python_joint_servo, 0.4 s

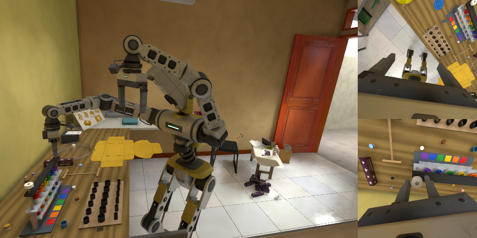R joints -67 135 55 56 114 -84 -158, 548 -413 216, 0 0 -100, 29 96 0, 37. L joints 150 -1 -137 44 -21 112 -149, 440 78 532, 0 0 -100, 0 -100 0, 110. Torso joints 381. Base. Camera 874 654 693, -75 -61 -27, -64 76 7
right.servo_j([-1.162, 2.360, 0.952, 0.981, 1.989, -1.471, -2.755])
right.gripper.move(0.037)
left.servo_j([2.618, -0.011, -2.395, 0.761, -0.367, 1.947, -2.602])
left.gripper.move(0.110)
torso.move(0.381)
base.move(0.000, 0.000, 0.000)

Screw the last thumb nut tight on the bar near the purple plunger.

right.servo_j([-1.165, 2.359, 0.955, 0.979, 1.987, -1.473, -2.799])
